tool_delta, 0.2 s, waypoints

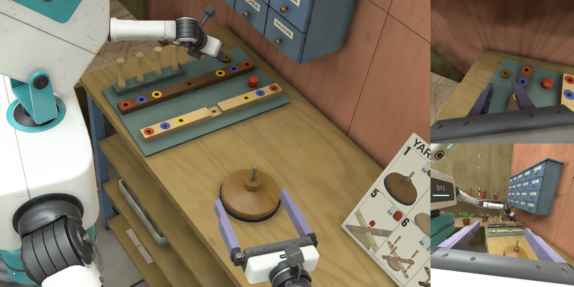R 136 908 702, -30 7 95, 95 7 30, 128. L 70 1130 1444, 32 74 59, 88 0 -48, 52. Base. Camera 2002, 5 73 68, 100 -7 0

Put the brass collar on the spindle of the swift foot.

R500500500 L508511505487502514500 B500500500
